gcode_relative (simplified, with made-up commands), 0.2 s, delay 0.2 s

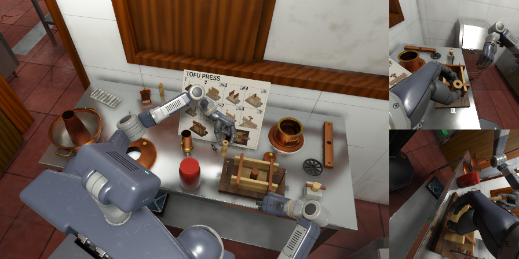R 426 -318 114, 38 17 -91, -33 94 4, 21, tips 15 29 124, 24 65 126, 7 65 125, -10 41 65, -21 39 59. L 534 -58 233, -58 -37 -72, -54 84 0, 17, tips 15 -31 124, 23 -64 125, 6 -63 125, -10 -42 56, -22 -42 51. Base. Camera -87 -319 1179, 51 34 -79, 53 -85 -2

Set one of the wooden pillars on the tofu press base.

T1 G91 G1 X0.0 Y0.0 Z0.0 A0.0 B0.0 C0.0 S21.1
T2 G91 G1 X-1.3 Y-4.4 Z-8.9 A0.0 B0.0 C0.0 S2.6
